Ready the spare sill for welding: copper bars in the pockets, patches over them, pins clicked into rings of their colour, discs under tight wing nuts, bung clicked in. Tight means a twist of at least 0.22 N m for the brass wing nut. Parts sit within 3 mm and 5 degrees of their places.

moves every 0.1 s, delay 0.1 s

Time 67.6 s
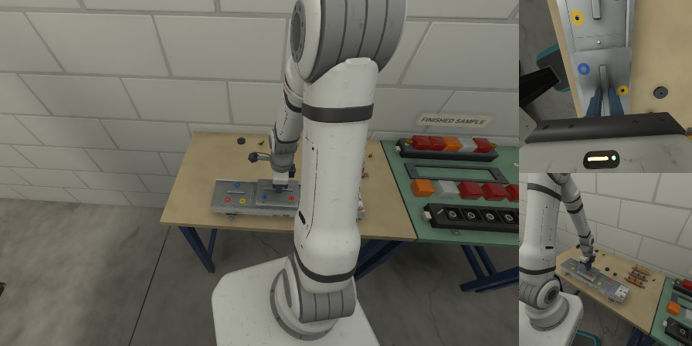C551 R513664359500600500505500600013e519523316 E485552

R499508498
hold
hold
hold
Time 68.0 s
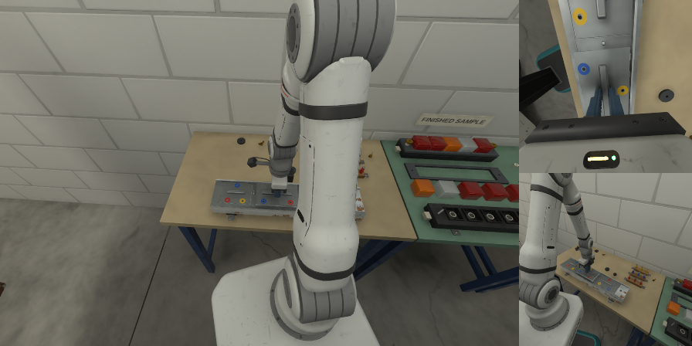C551 R513667358500600500505500600013e518524318 E485552

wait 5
R501500500
R501502501500501500500
R501504502500502500500
R501504502
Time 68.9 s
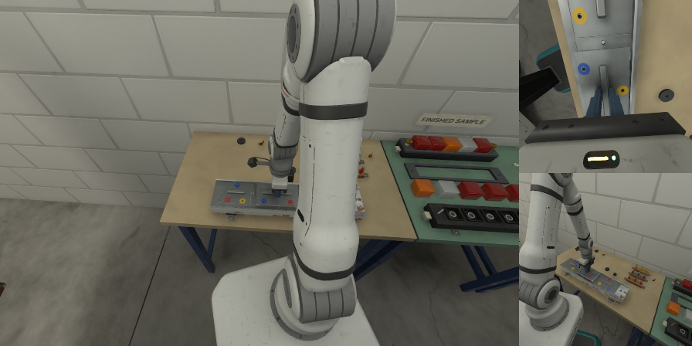C551 R513668359500600500506500600013e518525319 E485552

R501504501
R500504500
R500504500
R500504500
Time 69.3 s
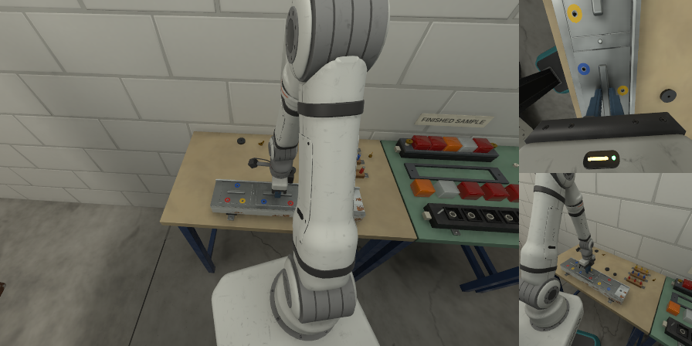C551 R513669359500600500507500600013e518526321 E485552

R500503500
R500502500
R500499500
hold
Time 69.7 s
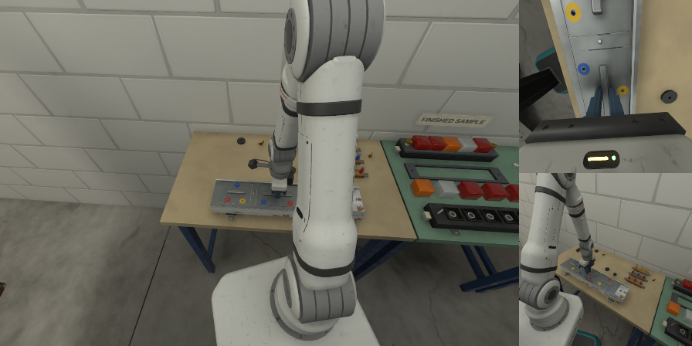C551 R513671359500600500507500600013e518527322 E485552

hold
hold
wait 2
R500500500500500500510
R500500500500500500509
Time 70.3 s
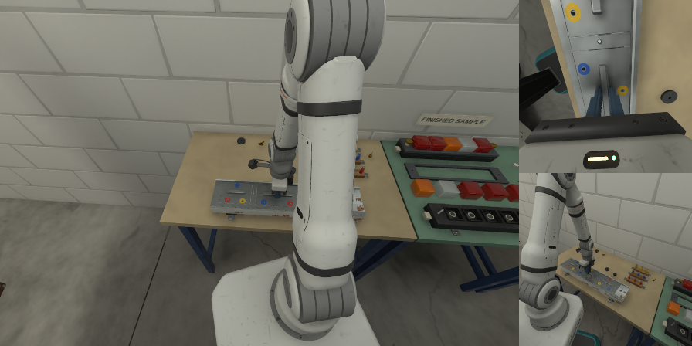C551 R513671359500600500507500600013e518526322 E485552

hold
hold
hold
hold
R502491501500501500500
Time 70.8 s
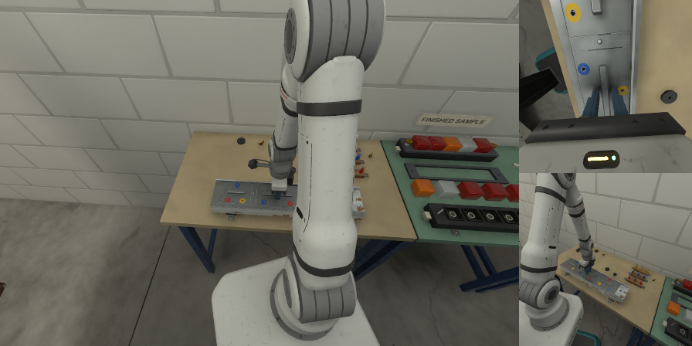C551 R513671359500600500507500600022e518527322 E485552

R506483503500502500500
R517480509500506500500
R529484515500511500503
R540491522500515500500
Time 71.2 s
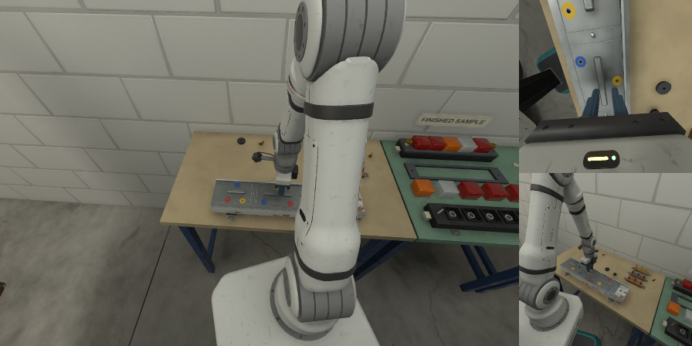C551 R518664362500600500513500599022e520524318 E485552

R546497525500517500500
R549500526500518500500
R549500526500518500500
R549501526500518499500
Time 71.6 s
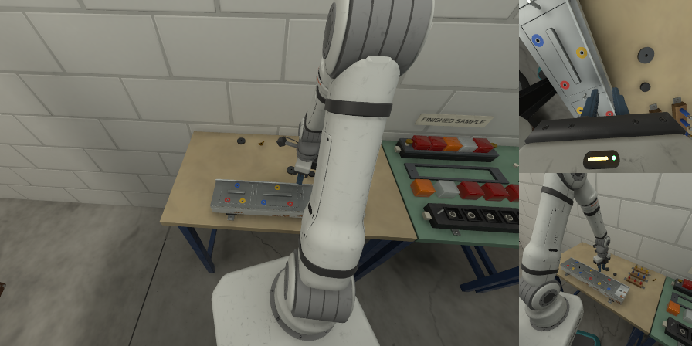C551 R537663372499600500537500593025e529526320 E485552

R549503527500518499500
R549506527500518499500
R549508526500518500500
R548509526500518500500
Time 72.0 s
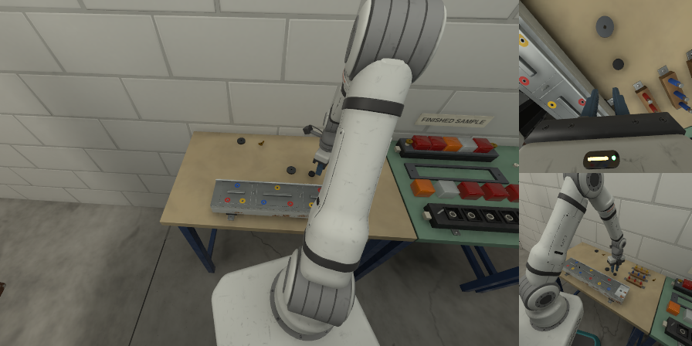C552 R557665383500600500559500580025e540531327 E485552

R547509525500517499500
R542509523500515499500
R535508519501513499500
R524508513501509500500
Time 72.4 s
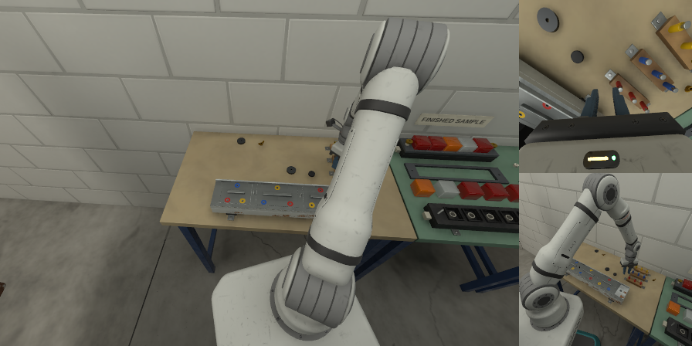C552 R576669393500600499577501564025e550539335 E485552

R515508508501505500500
R506506504500502499500
R502502501500501499500
hold
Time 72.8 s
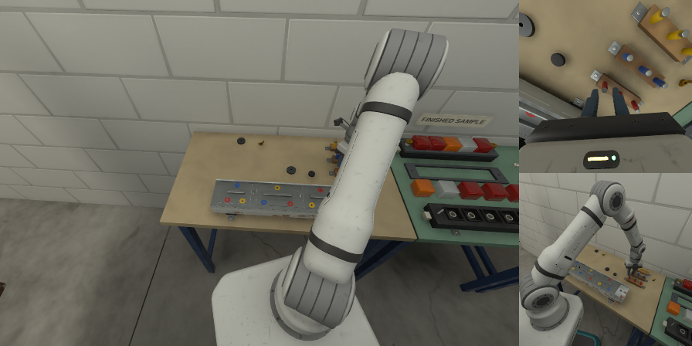C552 R581671396500600500581500559025e555544338 E485552

hold
hold
hold
hold
R499509500
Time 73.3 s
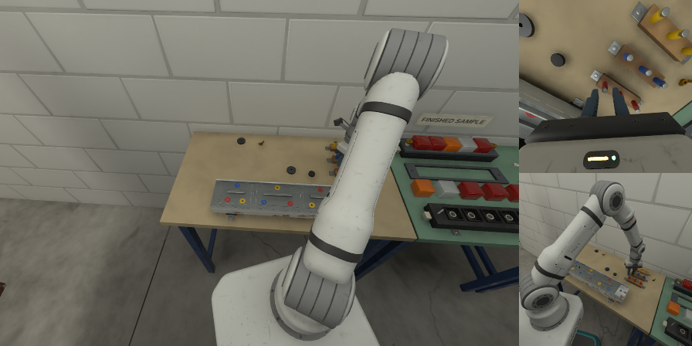C551 R581671396500600500581500559025e555544338 E485552

R499517500
R499519500
R500515500
R500510499
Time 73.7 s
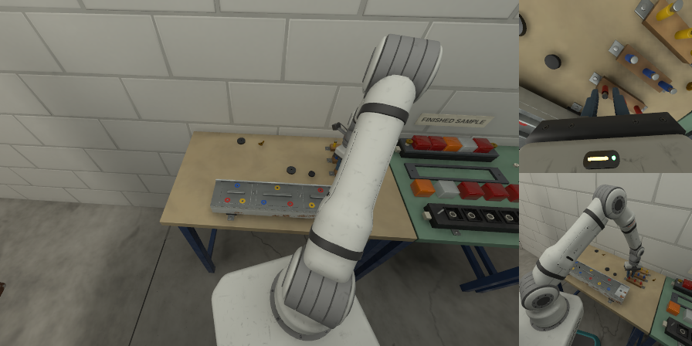C552 R581677396500600500581500559025e556547340 E485552

R500505500
R500502500
hold
R500500500500500500475
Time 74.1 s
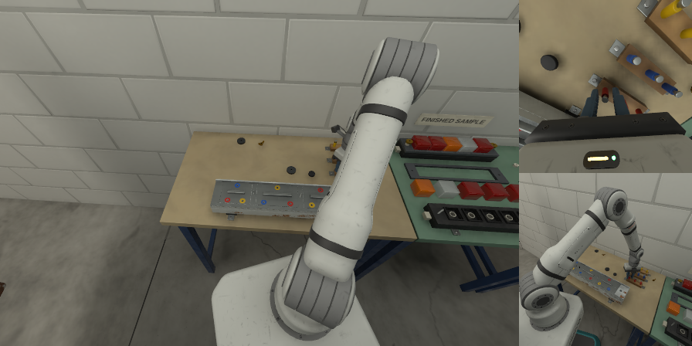C551 R581680396500600500581500559025e556549342 E485552

hold
hold
hold
hold
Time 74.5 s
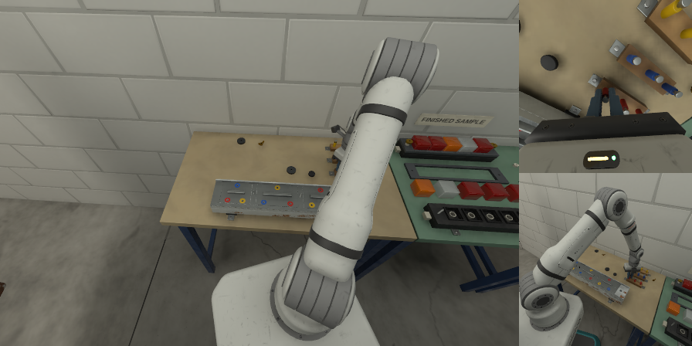C551 R581680396500600500581500559012e556549342 E485552

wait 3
R499490499
R498481499
R491476496500502500500
R482478493500503500500
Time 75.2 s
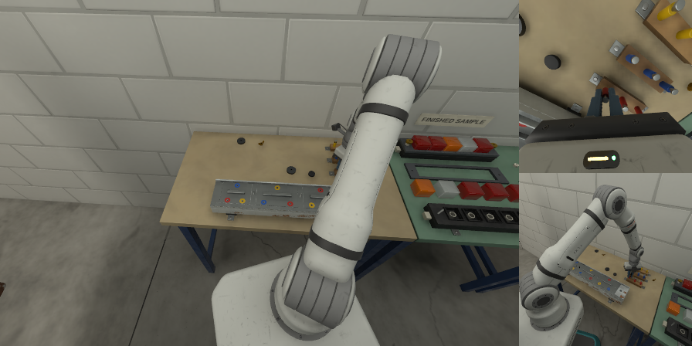C552 R581676395500600500581500559012e555546340 E485552

R468482489500506500500
R456486484500508500500
R449488481500509500500
R448488480499509501500
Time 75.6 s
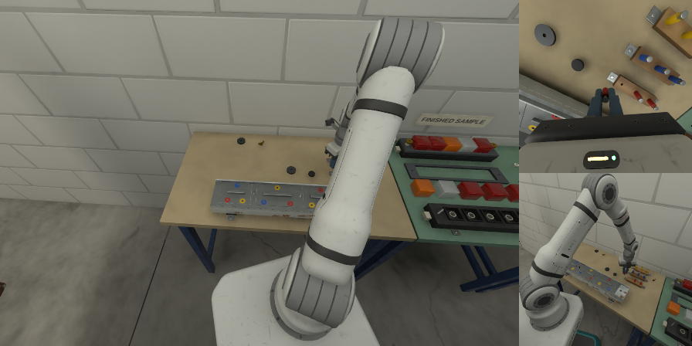C551 R569668391501600501585499552012e547538335 E485552

R448489481499509501500
R448489481500509501500
R447488480500509500500
R448488480500509500500
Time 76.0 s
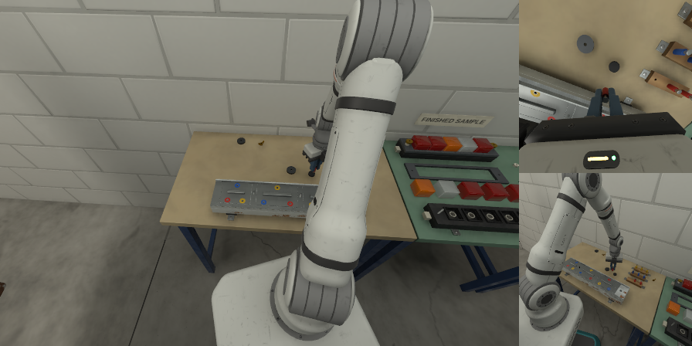C552 R547664383500600500591500540012e535531328 E485552

R448489481500510501500
R448489481500510501500
R448491481499509501500
R447494481499509500500
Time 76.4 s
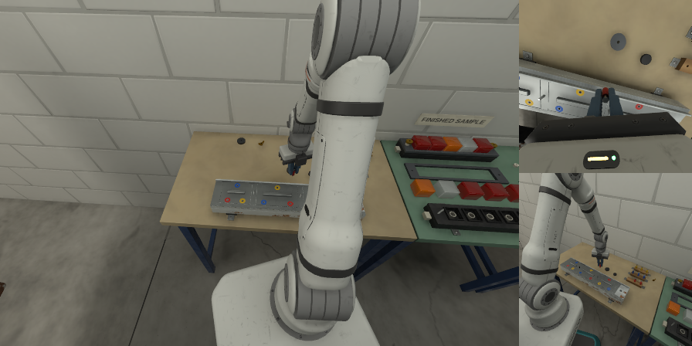C552 R525659375500600501596499527012e524525319 E485552

R447498481500509500500
R446499481500509501500
R447500480500510501500
R447501481500510501500
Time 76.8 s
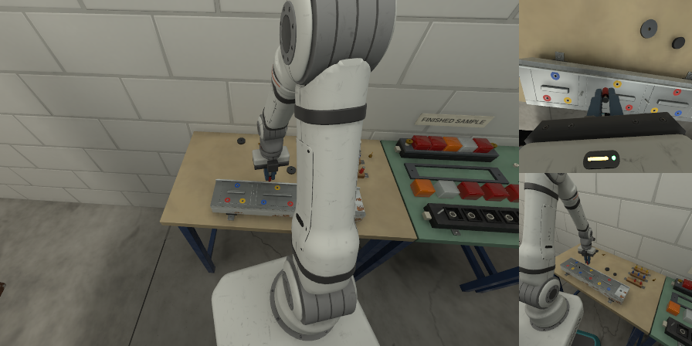C552 R506658368501600500599499516012e515523314 E485552

R447503481500509501500
R448505482499509501500
R453506484499509501500
R460507486500508500500
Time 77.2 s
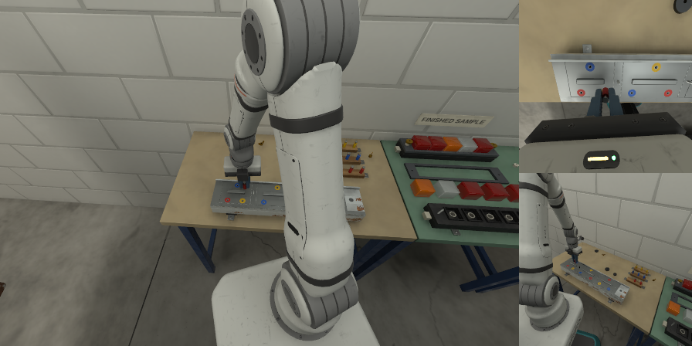C551 R484658360500600501600500502012e505523311 E485552

R472508490500505500500
R483508494
R492505498
hold
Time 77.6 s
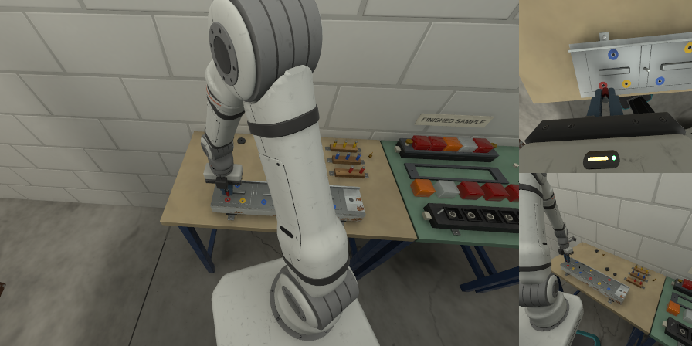C551 R469662355501600500600499493012e498525312 E485552

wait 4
R500500500
hold
hold
R500505500
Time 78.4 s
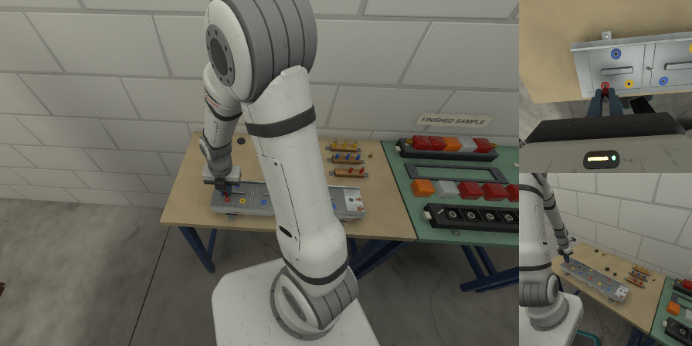C551 R468662354500600500600500493012e497526312 E485552

R500510499
R500512499
R500510499
R500509500
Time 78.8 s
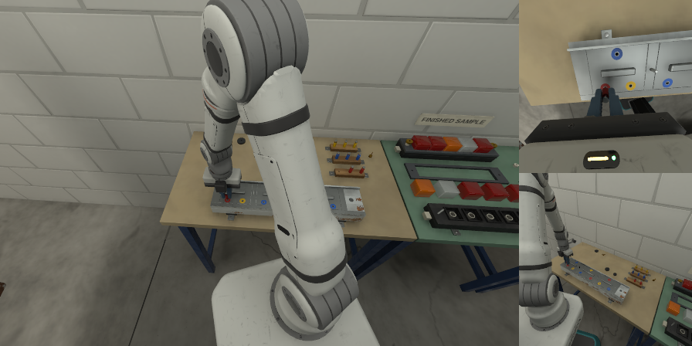C552 R468666354500600500600500493012e495527314 E485552

R500509500
R500511500
R500511500
R500511500
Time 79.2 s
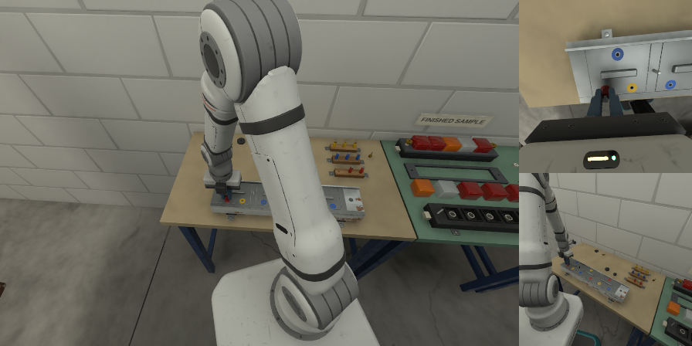C551 R468668355500600500600500493012e494528317 E485552

R500507500
R500503500
R500500500
R500499500
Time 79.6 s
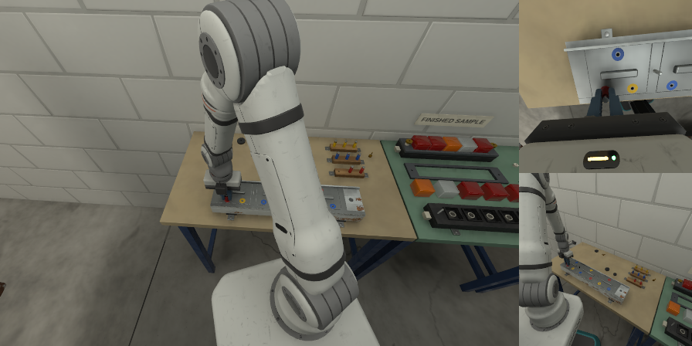C551 R468669354500600500600500493012e494529317 E485552

hold
hold
R500499500500500500510
hold
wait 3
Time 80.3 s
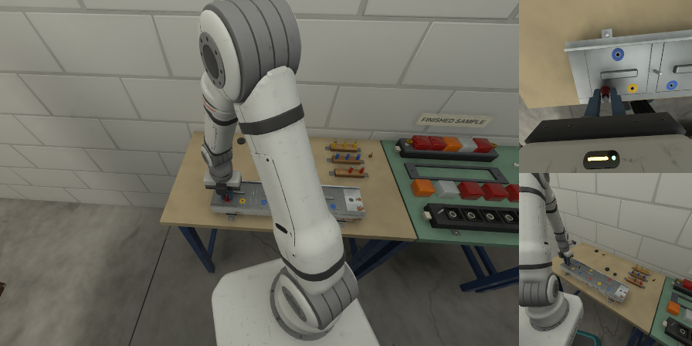C551 R468668354500600500600500493022e494529316 E485552

hold
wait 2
R500490500
R501481500500501500504
R506476502
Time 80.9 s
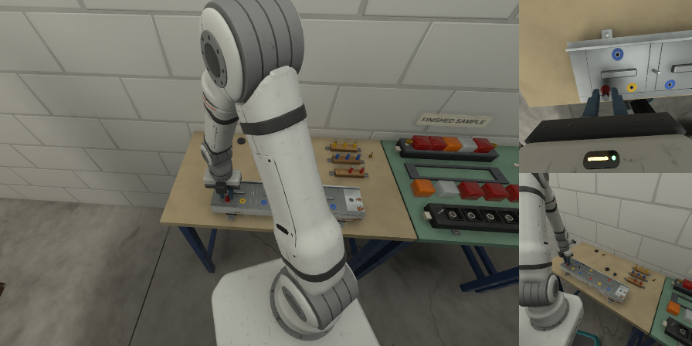C552 R468666354500600500600500493022e495528315 E485552

R512479506500503500500
R525487514500505500500
R537496519500508500500
R545502523500510500500
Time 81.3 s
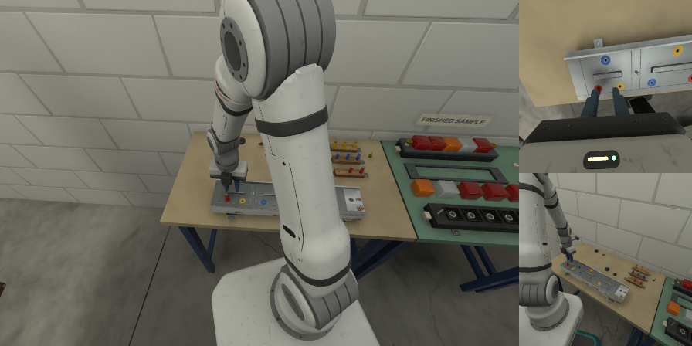C551 R475659358500600500599500488026e501524311 E485552

R548504525500511500500
R549505526500511499500
R550505526500511499500
R550505527500511499500
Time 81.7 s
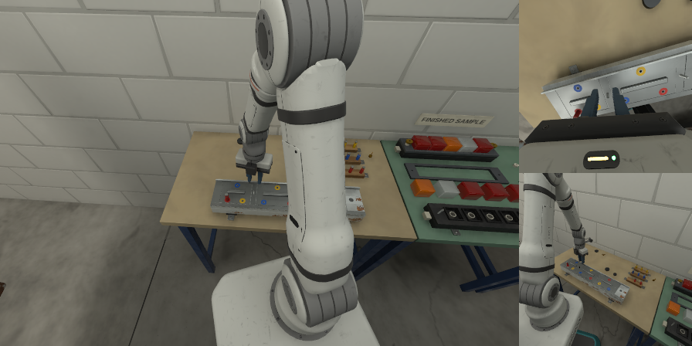C551 R495660368500600500596500472026e509525317 E485552

R550505527500511500500
R550505527500511500500
R550505526501511499500
R550505527501511499500
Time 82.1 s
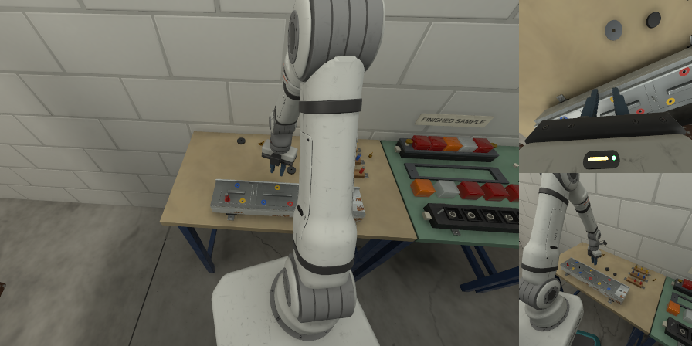C551 R516663379499600499590500457026e519528324 E485552

R549505526500511499500
R550505527500511500500
R550505527500511500500
R550505526501511499500
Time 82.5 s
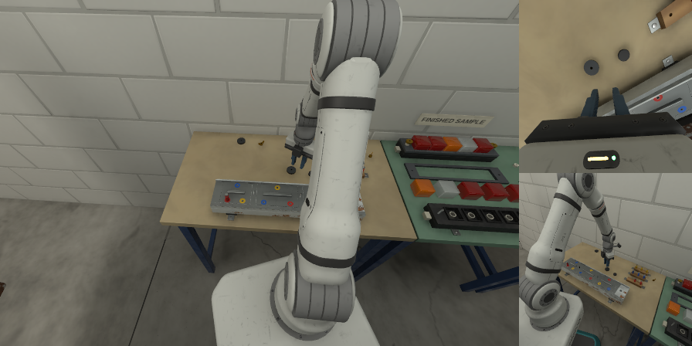C552 R534664389499600499584500445026e529533331 E485552

R549505526500510499500
R549504526500510499500
R550505527500511500500
R550505526501511500500
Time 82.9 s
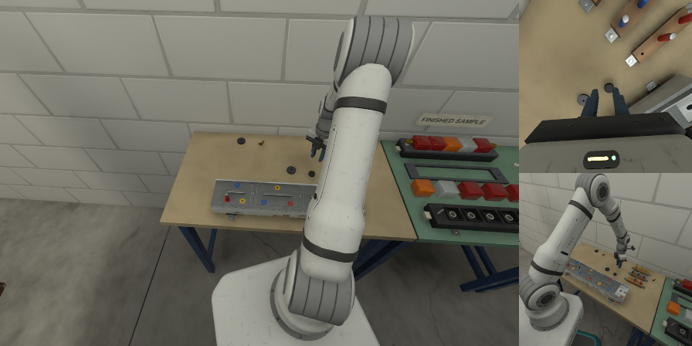C551 R555666400500600499574500433026e540539338 E485552

R548505526501511499500
R543504523500511499500
R536505519500510499500
R526507513
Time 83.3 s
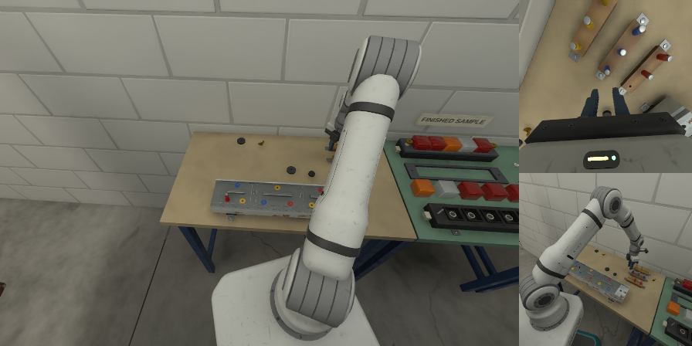C552 R577669411500600499561500421026e550549344 E485552

R515507508501502500500
R507505504
hold
hold
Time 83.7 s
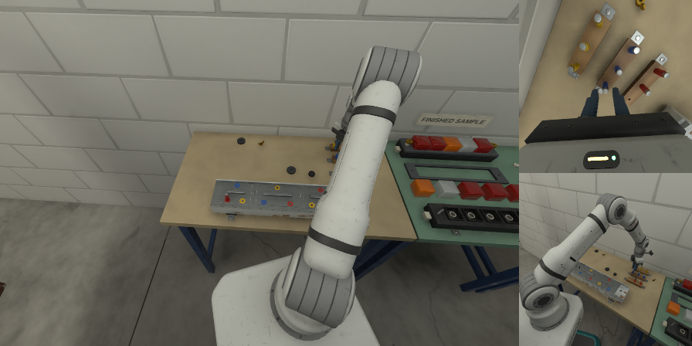C551 R582671414500600500558500419026e555554347 E485552

hold
hold
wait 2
R499508499
R498517498
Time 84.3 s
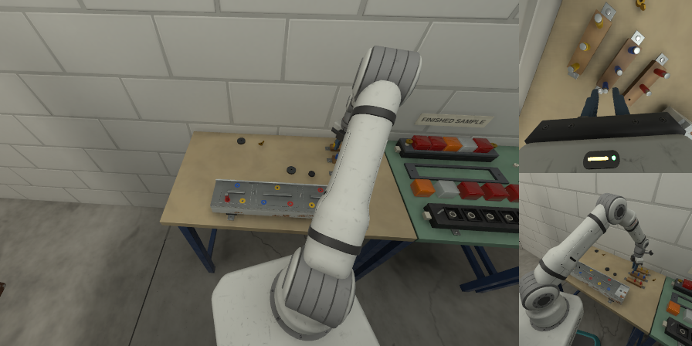C551 R582671414500600500558500419026e555554347 E485552

R498520499
R499515500
R500509500
R500505500
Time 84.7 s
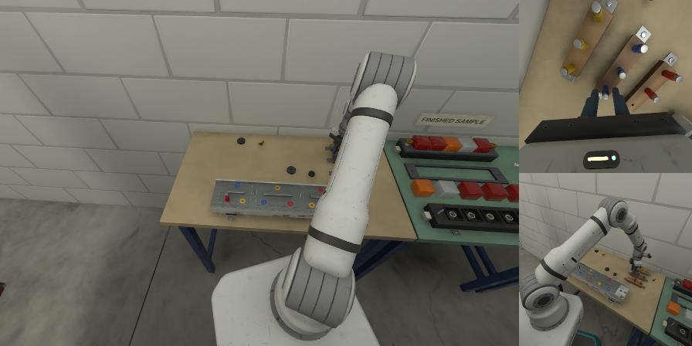C551 R582679414500600500559500419026e556557349 E485552

hold
hold
R500500500500500500474
hold
